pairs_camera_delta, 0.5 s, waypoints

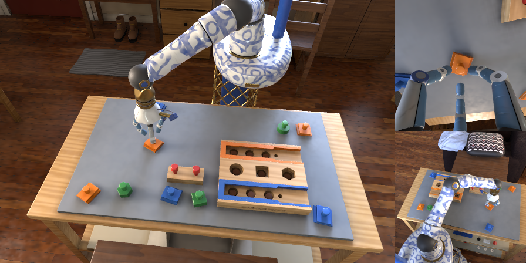R -162 8 1007, -1 65 76, -73 51 -45, 37, tips 0 -27 147, 23 13 146, -23 13 146. Base. Camera 843, 1 -65 -76

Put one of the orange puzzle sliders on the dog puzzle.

position x=+0 y=+5 z=+5 rotation rx=-0.2 ry=+0.3 rz=+1.0 grip=+1 thumb thumb_x=+0 thumb_y=+0 thumb_z=+0 index index_x=+0 index_y=+0 index_z=+1 middle middle_x=+0 middle_y=+0 middle_z=+1 | base forward=+0 left=+0 turn_left=+0.0
